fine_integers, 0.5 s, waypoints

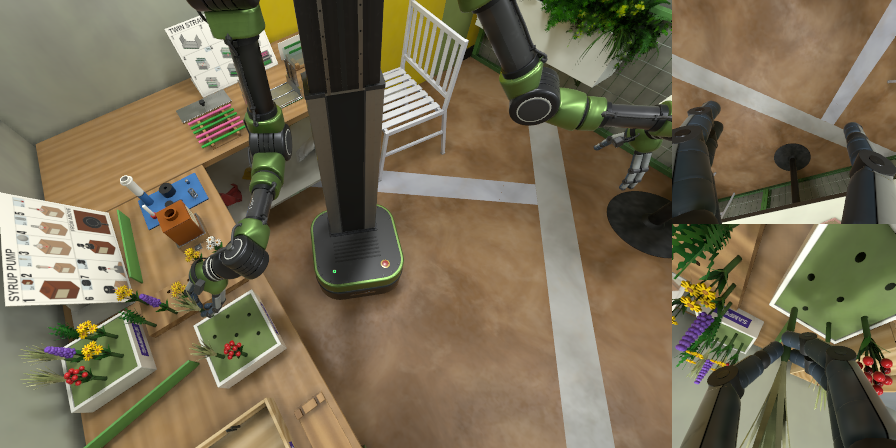R 495 -449 194, 32 -47 -82, 48 83 -29, 1, tips 0 -9 145, 12 6 146, -12 11 147. L 254 740 190, 0 0 -100, -100 0 0, 126, tips 0 75 145, 12 -74 147, -12 -74 147. Base. Camera 751 -83 942, -51 0 -86, 13 99 -8
49500,-44947,19435,5763,25819,-5663,85,0,-927,14532,1151,616,14595,-1152,1122,14732,25359,74032,19038,22197,-22191,0,12610,0,7519,14543,1151,-7409,14653,-1152,-7409,14653,0,0,0

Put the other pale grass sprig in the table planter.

53604,-46486,15709,4728,25824,-5416,0,0,-651,14429,1151,667,14583,-1152,653,14580,25348,74042,19027,22208,-22202,3,12610,0,7520,14542,1152,-7410,14652,-1152,-7410,14652,-1,1,-1
